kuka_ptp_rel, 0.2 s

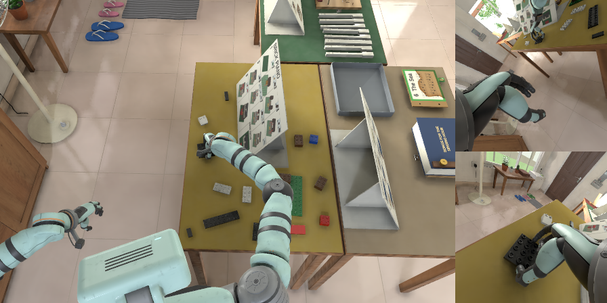R joints 76 44 -73 57 81 -42 56, 708 -200 787, 1 26 -97, 100 -5 0, 38, tips 13 4 97, 12 73 97, 5 37 57. L joints 52 80 -41 132 86 -69 52, 447 202 917, 0 0 -100, -82 57 0, 39, tips 12 -13 104, 18 -65 105, 3 -65 105. Torso joints 195. Base. Camera -40 -119 2014, 50 -11 -86, -22 -98 0

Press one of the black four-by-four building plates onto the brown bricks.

R: PTP_REL {A1 0.28, A2 0.39, A3 0.09, A4 0.61, A5 0.08, A6 -0.52, A7 0.43}
R: GRIP(20.8)
R: SET_thumb({thumb_x 1.1, thumb_y 0.9, thumb_z -0.1})
L: PTP_REL {A1 -0.04, A2 0.05, A3 0.02, A4 0.07, A5 -0.03, A6 0.03, A7 0.03}
L: GRIP(39.2)
